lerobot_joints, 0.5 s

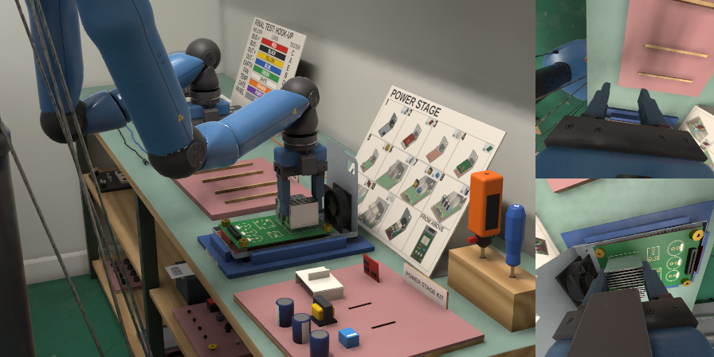R joints -27 15 87 0 -101 118, 477 -11 94, 0 0 -100, -100 0 0, 59. L joints 7 -8 122 0 -113 -97, 369 251 137, 0 0 -100, 100 0 0, 50. Torso joints 729. Base. Camera -138 -1462 704, 33 88 -33, 93 -36 -3
{"right_j1.pos": -27.2, "right_j2.pos": 14.7, "right_j3.pos": 86.6, "right_j4.pos": 0.0, "right_j5.pos": -101.2, "right_j6.pos": 117.5, "right_grip.pos": 63, "left_j1.pos": 7.1, "left_j2.pos": -8.3, "left_j3.pos": 121.6, "left_j4.pos": -0.1, "left_j5.pos": -113.3, "left_j6.pos": -97.1, "left_grip.pos": 53, "t1.pos": 728.9, "forward.pos": 0.0, "left.pos": 0.0, "turn_left.pos": 0.0}

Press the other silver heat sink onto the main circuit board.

{"right_j1.pos": -27.2, "right_j2.pos": 14.7, "right_j3.pos": 85.7, "right_j4.pos": 0.0, "right_j5.pos": -100.3, "right_j6.pos": 117.5, "right_grip.pos": 49, "left_j1.pos": 7.1, "left_j2.pos": -8.3, "left_j3.pos": 121.6, "left_j4.pos": -0.1, "left_j5.pos": -113.3, "left_j6.pos": -97.1, "left_grip.pos": 53, "t1.pos": 729.0, "forward.pos": 0.1, "left.pos": -0.1, "turn_left.pos": 0.0}
